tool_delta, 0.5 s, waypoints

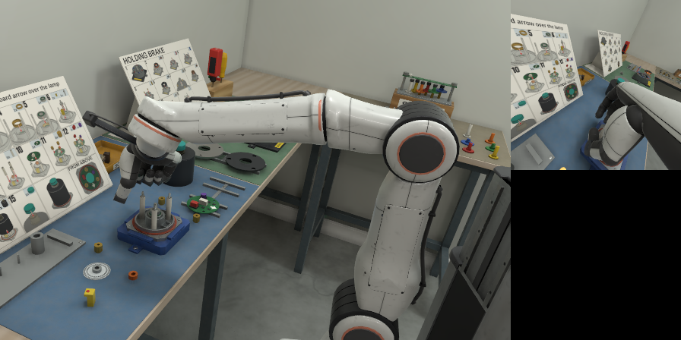R -212 530 860, -31 95 7, 6 -5 100, 13, tips 24 42 154, 24 91 156, 9 62 105, -14 57 94, -30 55 85. Base. Camera 1489, 6 45 89, 99 -14 0

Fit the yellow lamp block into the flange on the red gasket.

R463305513502499500501t500500500i500500500m500501500r500500500l501500499 B500500500
